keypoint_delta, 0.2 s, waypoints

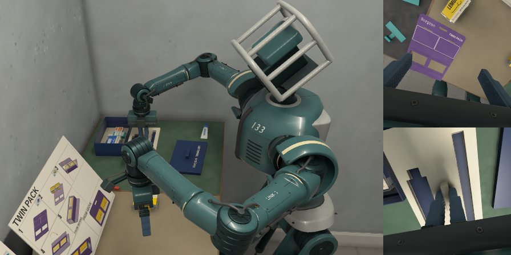R -210 969 1446, 0 100 0, 100 0 -5, 9. L -140 804 831, 0 100 0, -19 0 98, 110. Base. Camera 1061, -1 54 84, 100 2 0

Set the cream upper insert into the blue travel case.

R464479529509500500491500500 L500500500
